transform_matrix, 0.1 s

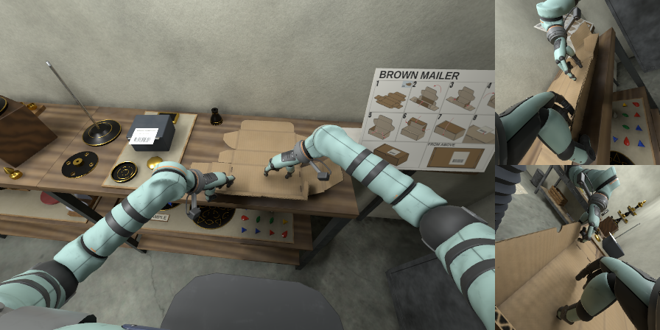R 481 -42 18, 6 9 -99, -3 100 8, 35, tips 13 6 105, 13 72 106, 5 37 63. L 406 122 11, 7 -7 -99, -72 69 -10, 25, tips 13 -13 91, 13 -66 91, 5 -37 63. Base. Head 6 50. Camera 101 8 578, 59 7 -81, 10 -99 -1
right matrix: -0.998 -0.025 0.065 0.481 -0.020 0.996 0.085 -0.042 -0.067 0.084 -0.994 0.018; gripper: 0.035; thumb: 0.013 0.006 0.105; index: 0.013 0.072 0.106; middle: 0.005 0.037 0.063
left matrix: -0.695 -0.716 0.074 0.406 -0.719 0.691 -0.074 0.122 0.002 -0.104 -0.995 0.011; gripper: 0.025; thumb: 0.013 -0.013 0.091; index: 0.013 -0.066 0.091; middle: 0.005 -0.037 0.063
base: 0.000 0.000 0.000
head: 0.105 0.872

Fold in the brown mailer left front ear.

right matrix: -0.998 -0.026 0.065 0.480 -0.020 0.996 0.084 -0.045 -0.067 0.083 -0.994 0.009
left matrix: -0.695 -0.716 0.074 0.406 -0.719 0.691 -0.074 0.123 0.002 -0.104 -0.995 0.011; gripper: 0.026; index: 0.013 -0.065 0.091
